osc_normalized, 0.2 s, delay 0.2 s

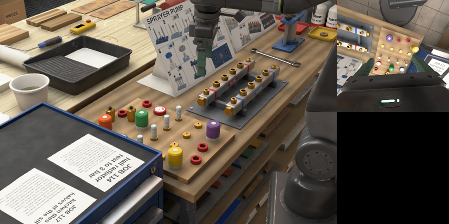R 392 -121 285, 0 0 -100, 0 100 0, 110. Base. Camera 230 1045 846, 19 -83 -53, -97 -22 0

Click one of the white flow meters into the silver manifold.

[0.014, -0.022, -0.032, 0.001, 0.000, 0.111, -0.27, 0.000, 0.000, 0.000]
